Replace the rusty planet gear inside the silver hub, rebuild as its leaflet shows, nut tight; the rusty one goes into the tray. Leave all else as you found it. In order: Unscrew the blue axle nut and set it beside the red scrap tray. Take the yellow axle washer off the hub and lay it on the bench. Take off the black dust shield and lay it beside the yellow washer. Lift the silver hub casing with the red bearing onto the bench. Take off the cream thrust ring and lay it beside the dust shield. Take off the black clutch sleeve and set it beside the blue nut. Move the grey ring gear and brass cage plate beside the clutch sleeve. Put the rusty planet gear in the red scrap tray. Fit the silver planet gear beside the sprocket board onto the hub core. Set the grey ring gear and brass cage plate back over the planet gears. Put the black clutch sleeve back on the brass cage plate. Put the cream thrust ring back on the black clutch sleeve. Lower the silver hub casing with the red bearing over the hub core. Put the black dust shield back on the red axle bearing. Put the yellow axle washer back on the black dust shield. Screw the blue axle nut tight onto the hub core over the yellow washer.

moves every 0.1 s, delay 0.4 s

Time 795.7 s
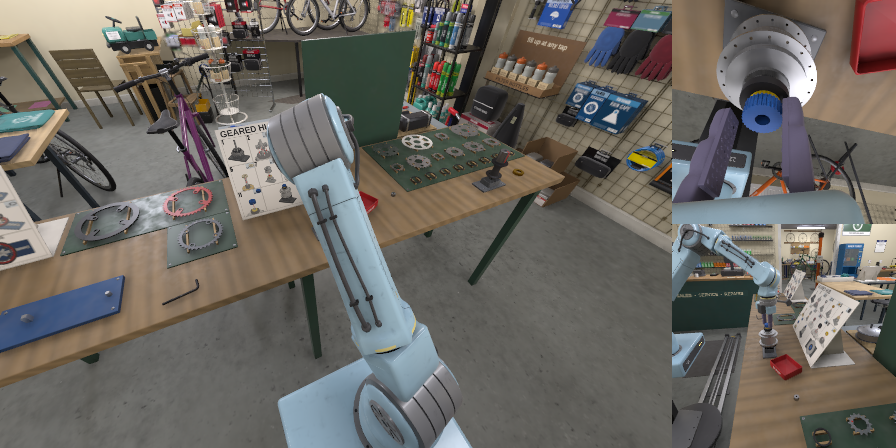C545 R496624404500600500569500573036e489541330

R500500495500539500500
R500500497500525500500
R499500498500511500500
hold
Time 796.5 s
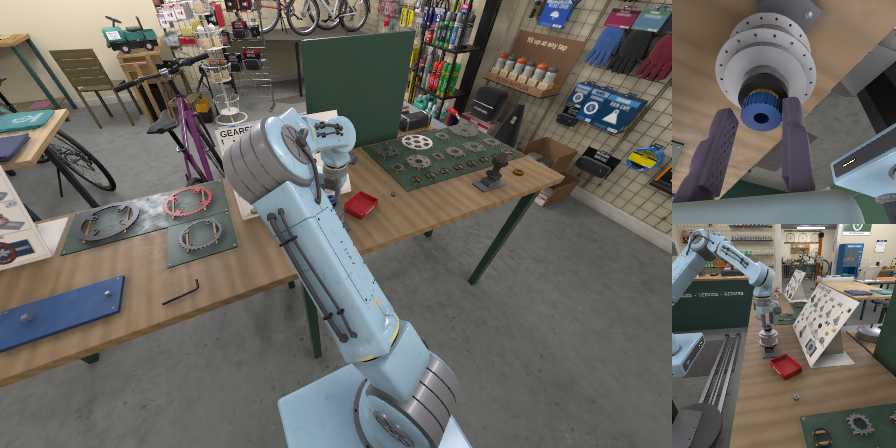C545 R497624399500600500594500465036e475546325

R499500501
R499500501500498499500
R500500502500488499500
R500500503500475500500
R500500504500460500500
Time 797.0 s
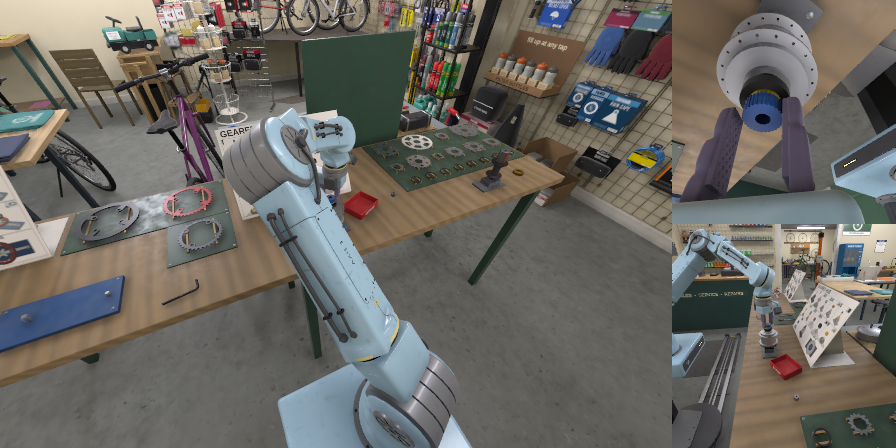C545 R496624400500600500594500465028e475546326

R499500506500449500500
R498500506500445500500
R497500505500444500500
R496500505500443500500
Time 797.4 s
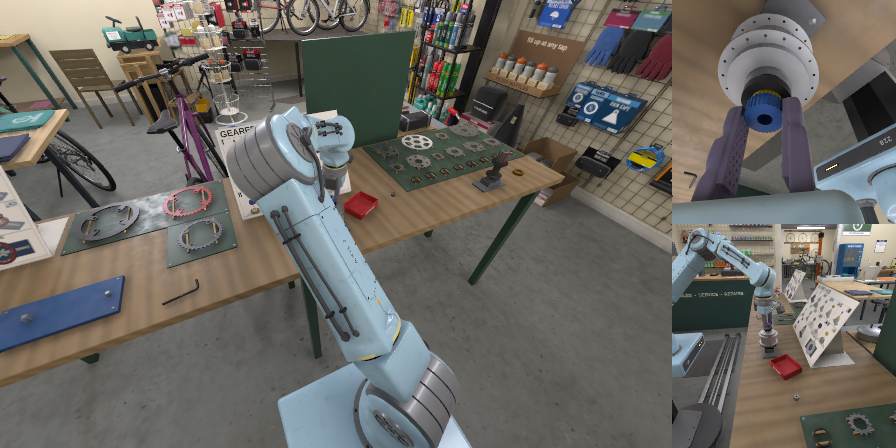C545 R496624400500600500598500483027e477545326

R495500504500443500500
R494500502500444500500
R494500501500444500500
R494500500500445500500
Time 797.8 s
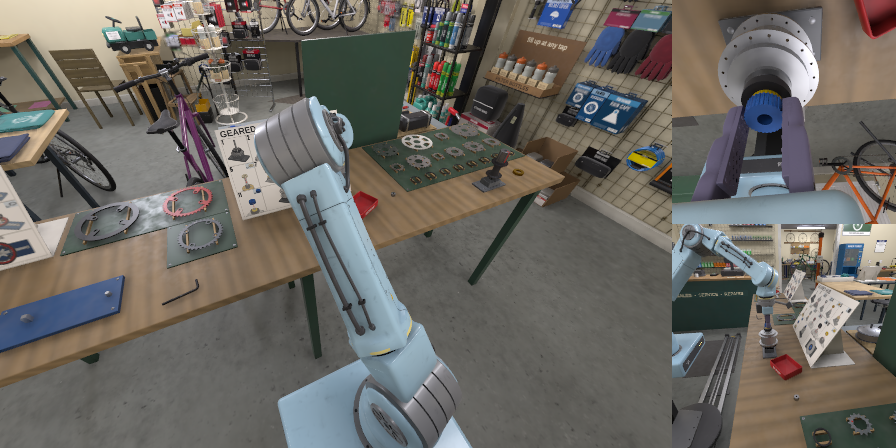C545 R496624403500600500580500560027e486541328

R494500499500444500500
R494500497500443500500
R495500496500443500500
R496500495500444500500
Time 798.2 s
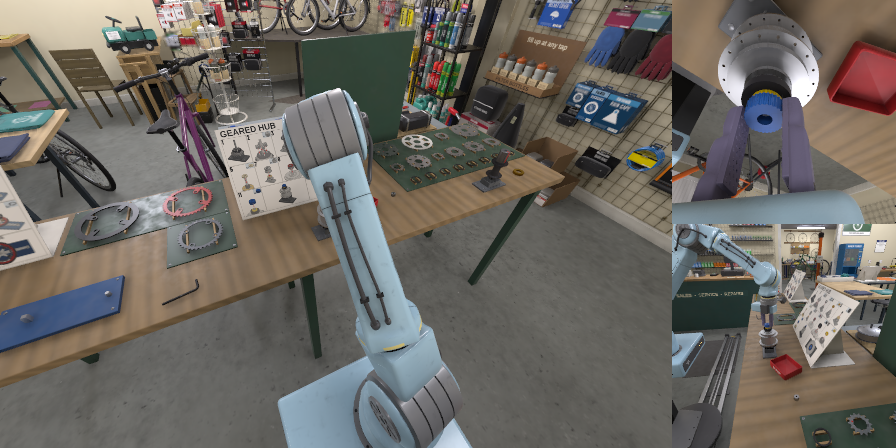C545 R493624404500600500507500600027e494538330

R497500495500444500500
R498500494500443500500
R500500494500444501500
R501500494500444501500
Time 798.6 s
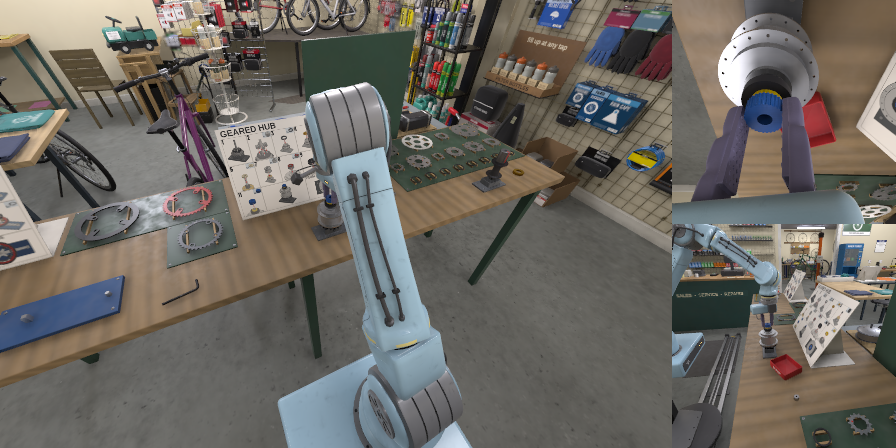C545 R491624403500600500429500570027e501537331

R502500494500443500500
R503500495500445500500
R504499496500446501500
R505499497500446501500
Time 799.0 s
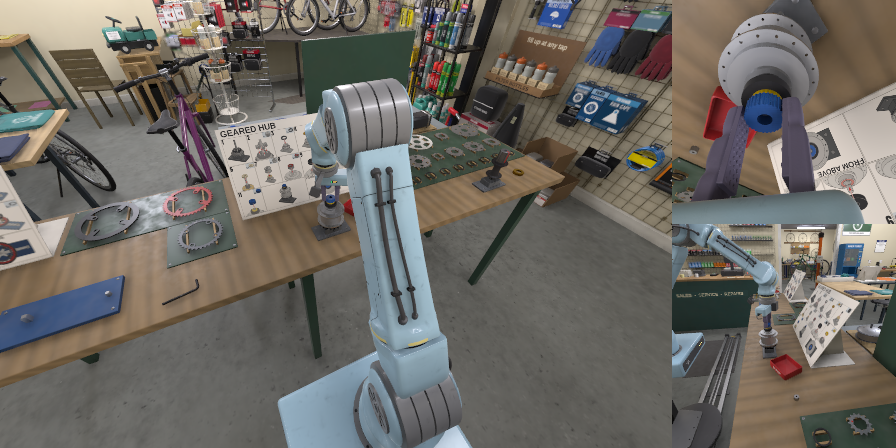C545 R490623401500600500400500492027e508535331

R505499498500447501500
R506499500500447501500
R506499501500446501500
R506499502500447501500
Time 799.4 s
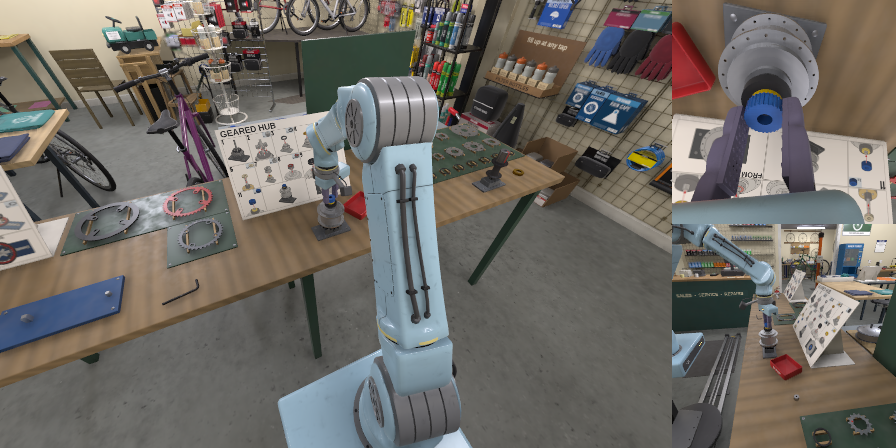C545 R491623398501600500440500420027e515534332

R505498503500447501500
R504498504500446501500
R504498505501447501500
R503498505501452501500
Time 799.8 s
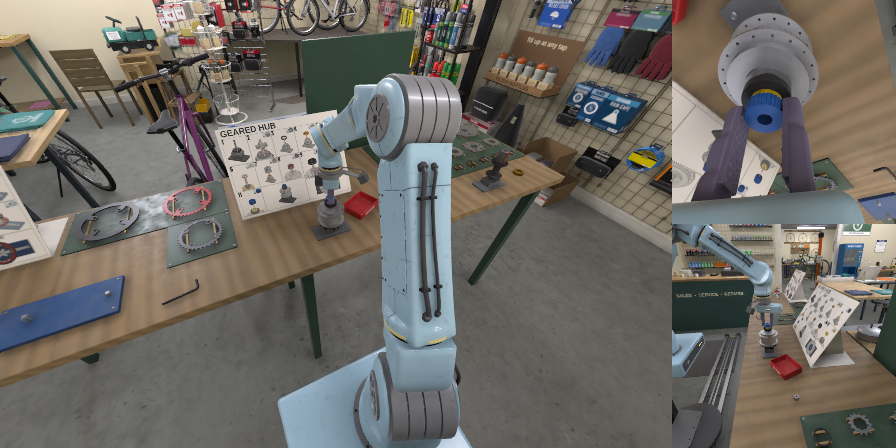C545 R494623398501600500517500402027e522534333

R501497504500462501500
R500497503500476501500
R500497501500489501500
hold
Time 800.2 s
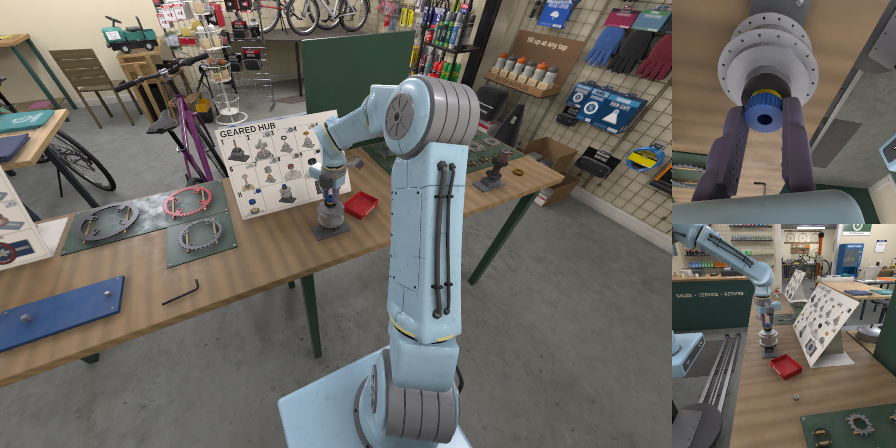C545 R496623399501600500583499445027e529535335

hold
R501499500500500501510
R502500499500502501509
R502500498500512501500
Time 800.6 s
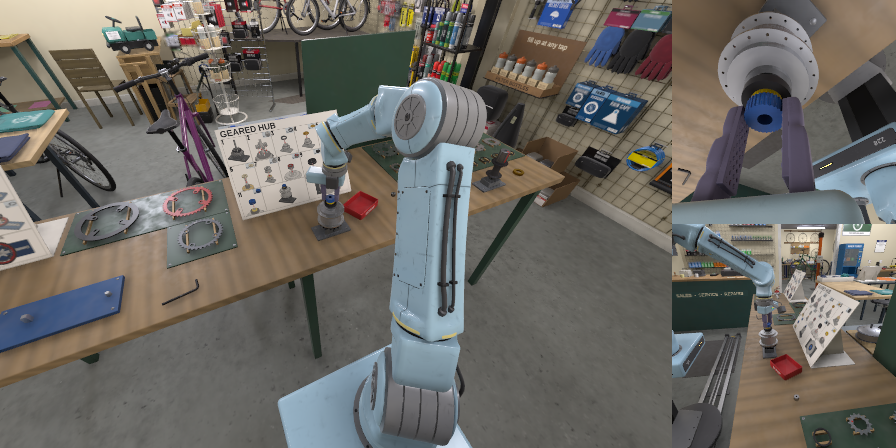C545 R497623401501600500598499481027e532537337

R500501496500525500500
R498501495500537500500
R496501494500547500500
R495500495500551500500
